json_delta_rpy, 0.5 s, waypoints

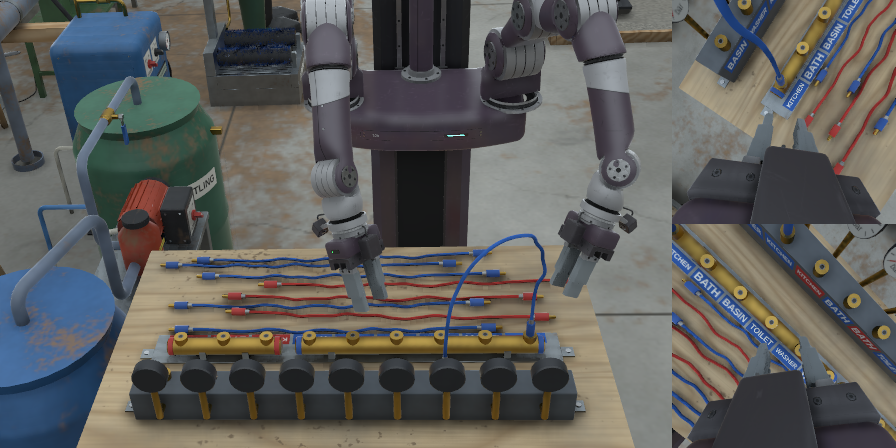R 569 -94 113, 33 25 -91, 81 -57 14, 43. L 529 249 113, 31 -36 -88, -90 -40 -15, 31. Base. Camera 1736 -16 1084, -82 -9 -57, -7 100 -5

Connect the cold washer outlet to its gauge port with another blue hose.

{"right": {"position": {"x": -30.3, "y": -149.1, "z": -17.7}, "rotation": {"roll": -26.7, "pitch": 16.5, "yaw": 8.7}, "grip": 0.53}, "left": {"position": {"x": -5.2, "y": -53.1, "z": -15.1}, "rotation": {"roll": 26.9, "pitch": 6.6, "yaw": -11.9}, "grip": 0.53}, "base": {"forward": -0.2, "left": -0.2, "turn_left": 0.0}}
